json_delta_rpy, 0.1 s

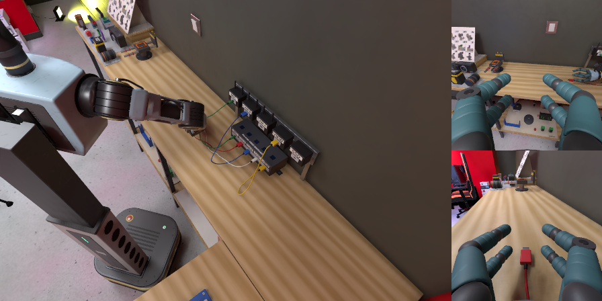R 559 -173 908, 75 63 -21, 65 -76 0, 43, tips 19 -30 131, 19 29 131, -19 30 131, -19 -30 131. L 396 363 1168, 83 -52 -21, -53 -85 0, 44, tips 19 30 131, 19 -30 131, -19 -30 131, -19 30 131. Base. Camera -380 -666 1852, 60 16 -79, 25 -97 0

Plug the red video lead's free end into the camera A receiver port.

{"right": {"position": {"x": 1.4, "y": 1.8, "z": -10.5}, "grip": 0.33, "thumb": {"thumb_x": 0.0, "thumb_y": 5.1, "thumb_z": 0.0}, "index": {"index_x": 0.0, "index_y": -4.3, "index_z": -0.1}, "middle": {"middle_x": 0.0, "middle_y": -4.9, "middle_z": 0.0}, "ring": {"ring_x": 0.0, "ring_y": 5.5, "ring_z": 0.2}}}
